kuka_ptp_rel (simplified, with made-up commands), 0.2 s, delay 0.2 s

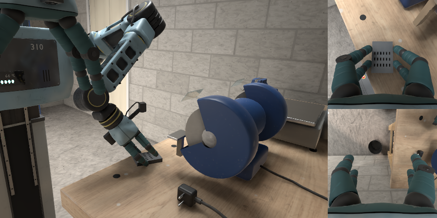R joints 126 16 -116 58 -53 98 126, 552 -128 1151, 0 0 -100, 0 100 0, 112, tips 19 -66 131, 19 66 131, -19 66 131, -19 -66 131. L joints 117 14 -132 115 -95 85 67, 432 177 906, 28 57 -77, 89 -45 0, 41, tips 19 29 131, 19 -28 131, -19 -32 131, -19 32 131. Torso joints 676. Camera 828 -237 1210, -60 74 -29, 77 64 4

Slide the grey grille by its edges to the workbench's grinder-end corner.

R: PTP_REL {A1 -0.02, A2 -0.01, A3 -0.01, A4 -0.05, A5 0.00, A6 0.01, A7 -0.03}
L: PTP_REL {A1 -1.25, A2 -2.55, A3 1.33, A4 -3.47, A5 1.18, A6 0.66, A7 -0.81}
L: GRIP(43.5)
L: SET_middle({middle_x 0.0, middle_y 0.9, middle_z 0.2})
